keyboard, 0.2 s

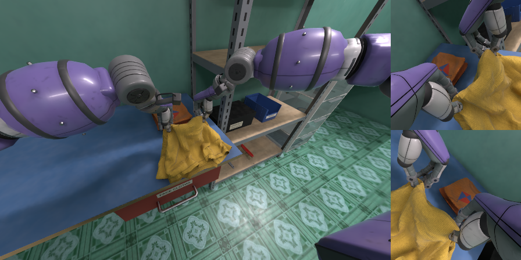R 30 294 397, 3 100 -6, -75 6 66, 0, tips 18 46 122, 23 60 126, 5 52 124, -12 50 122. L -94 294 341, 2 100 -5, -6 -5 -100, 0, tips 17 -45 122, 20 -61 126, 2 -56 125, -13 -51 122. Base. Head -14 41. Camera 1192, 0 66 75, 100 0 0

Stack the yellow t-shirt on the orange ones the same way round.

R> a7 f11 w15 L> a7 f10 w15
